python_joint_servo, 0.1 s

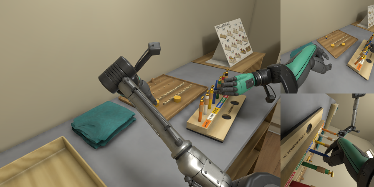R joints 133 58 -101 136 33 -29 -2, 548 0 109, 93 18 -33, -18 98 6, 1, tips 15 34 124, 16 56 126, 7 43 69, -10 41 61, -22 40 55. L joints 132 64 -81 66 126 -85 2, 610 336 193, -19 -54 -82, -94 35 -1, 8, tips 16 -30 124, 15 -63 125, 6 -43 74, -10 -40 66, -22 -39 59. Torso joints 71. Base. Camera 257 687 489, 66 -57 -48, -68 -73 -7
right.servo_j([2.314, 1.006, -1.759, 2.381, 0.569, -0.514, -0.042])
right.gripper.move(0.001)
right.move_thumb(0.015, 0.034, 0.124)
right.move_index(0.016, 0.056, 0.126)
right.move_middle(0.007, 0.043, 0.069)
right.move_ring(-0.010, 0.041, 0.061)
right.move_little(-0.022, 0.040, 0.055)
left.servo_j([2.308, 1.117, -1.414, 1.158, 2.194, -1.490, 0.037])
left.gripper.move(0.008)
left.move_thumb(0.016, -0.030, 0.124)
left.move_index(0.015, -0.063, 0.125)
left.move_middle(0.006, -0.043, 0.074)
left.move_ring(-0.010, -0.040, 0.066)
left.move_little(-0.022, -0.039, 0.059)
torso.move(0.071)
base.move(0.000, 0.000, 0.000)

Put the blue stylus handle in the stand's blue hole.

right.servo_j([2.295, 1.005, -1.771, 2.384, 0.519, -0.512, -0.015])
right.move_thumb(0.015, 0.038, 0.123)
right.move_index(0.017, 0.052, 0.124)
right.move_middle(0.007, 0.043, 0.068)
right.move_little(-0.021, 0.040, 0.055)
left.move_thumb(0.015, -0.030, 0.124)
left.move_little(-0.021, -0.039, 0.059)
